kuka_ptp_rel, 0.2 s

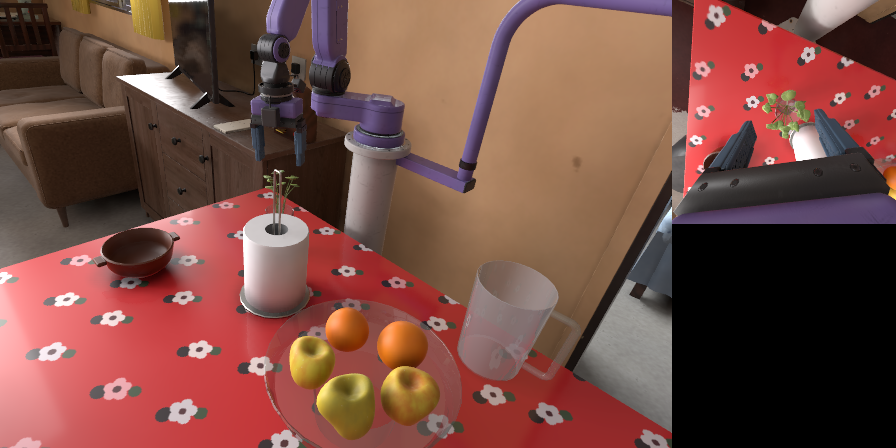R joints 54 -66 3 147 7 33 -24, 262 -56 215, -5 5 -100, -50 86 7, 82. Camera 792 610 560, -64 -58 -51, -71 70 9

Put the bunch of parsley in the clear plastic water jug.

PTP_REL {A1 2.11, A2 -3.73, A3 5.87, A4 0.65, A5 1.21, A6 -6.73, A7 0.16}
